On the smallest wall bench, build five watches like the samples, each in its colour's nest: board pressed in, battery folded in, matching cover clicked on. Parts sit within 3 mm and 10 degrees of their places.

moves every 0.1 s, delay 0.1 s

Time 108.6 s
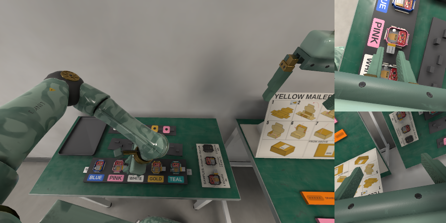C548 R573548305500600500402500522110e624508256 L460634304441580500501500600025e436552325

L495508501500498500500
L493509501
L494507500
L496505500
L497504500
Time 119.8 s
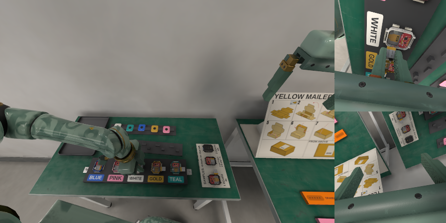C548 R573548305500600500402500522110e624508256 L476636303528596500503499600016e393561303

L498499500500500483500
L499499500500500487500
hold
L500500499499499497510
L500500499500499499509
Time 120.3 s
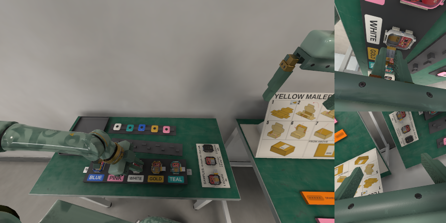C548 R573548305500600500402500522110e624508256 L476635303552586499504499600016e383559293

L500500500500500500500
hold
L501500500500500501500
L505499499500500506500
L509498499500500512509
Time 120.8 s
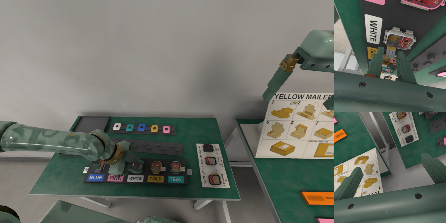C548 R573548305500600500402500522110e624508256 L476636303552585499503499600025e383559293

L512498500500500522500
L512498501500500529500
L508497507501500529500
L503498512501500524500
L499499513501500517500
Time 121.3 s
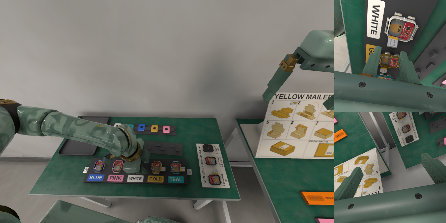C548 R573548305500600500402500522110e624508256 L481635304517599500503500600034e402562310

L495500511500500511500
L491501506
L489501502
L488501500
L488501499
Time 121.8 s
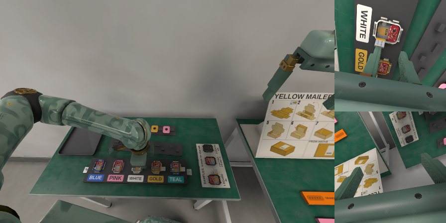C548 R573548305500600500402500522110e624508256 L478635309499600500503500600034e410559315

L489502499
L490503499
L491504500
L494505500
L496505500
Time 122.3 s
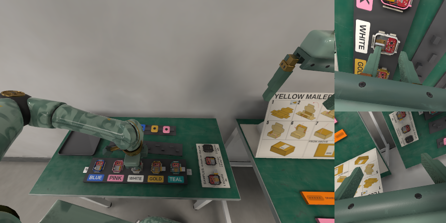C548 R573548305500600500402500522110e624508256 L473636309499600500503500600034e405559313

L497504500
L498503500
L499503499
L500502499
L500502499
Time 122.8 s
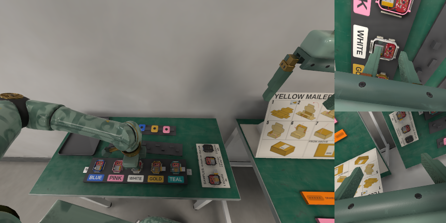C548 R573548305500600500402500522110e624508256 L471639309499600500503500600034e404560312

hold
L500501500
L500501500
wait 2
L500496500
L500490500
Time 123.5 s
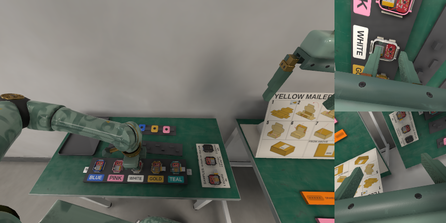C548 R573548305500600500402500522110e624508256 L471639309499600500503500600034e404561312

L500488500
L501489499500500501500
L509489498500500506500
L521488496500500512491
L535489493500500520500
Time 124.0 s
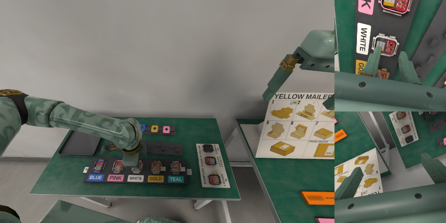C548 R573548305500600500402500522110e624508256 L472634308496600500503500600034e406558314

L543492491500500526500
L547498490500500529500
L547502490501500529500
L540506490501500523500
L529509492500500516500
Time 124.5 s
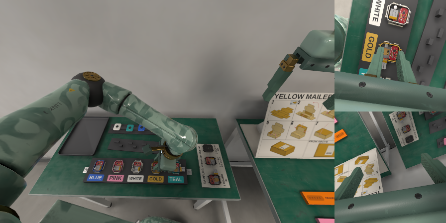C548 R573548305500600500402500522110e624508256 L493632305453588501502500600025e457553324

L514507495500500508500
L505503498
hold
hold
L497504500
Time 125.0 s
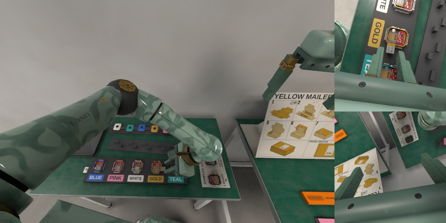C548 R573548305500600500402500522110e624508256 L501634303440580502502499600025e474554318

L495508500499499500500
L494509500
L494507500
L496505500
L497503500
